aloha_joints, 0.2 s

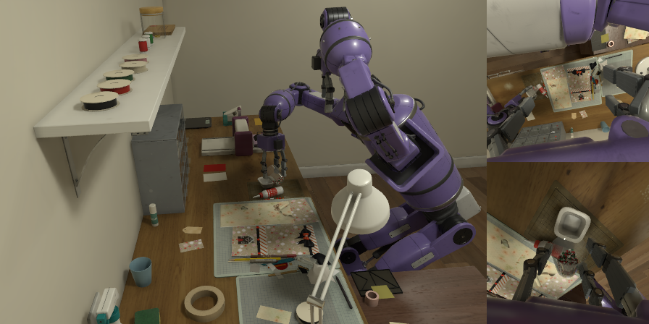R joints 84 91 -40 131 -81 84 126, 465 -192 85, -3 16 -99, -89 -45 -5, 62. L joints 170 75 -66 111 -32 116 -88, 328 109 473, -2 0 -100, 0 100 0, 128. Torso joints 259. Camera 681 1264 869, -6 -89 -45, -100 8 -3
[2.961, 1.307, -1.153, 1.944, -0.558, 2.016, -1.536, 1.00, 1.465, 1.580, -0.706, 2.284, -1.405, 1.469, 2.207, 0.49, 0.259]

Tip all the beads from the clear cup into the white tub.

[2.961, 1.307, -1.153, 1.944, -0.558, 2.016, -1.536, 1.00, 1.427, 1.600, -0.695, 2.241, -1.346, 1.426, 2.136, 0.46, 0.259]
